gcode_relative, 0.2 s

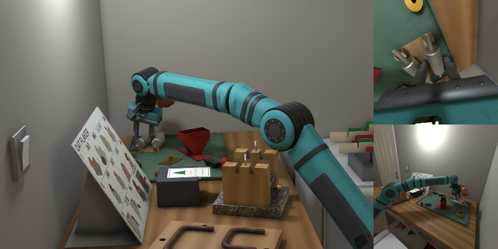R 817 -693 46, 15 -35 -92, 95 -22 24, 42. Base. Camera 556 1390 616, 5 -97 -25, -100 -4 -5

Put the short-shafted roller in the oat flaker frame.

G91 G1 X0.7 Y-1.7 Z-5.5
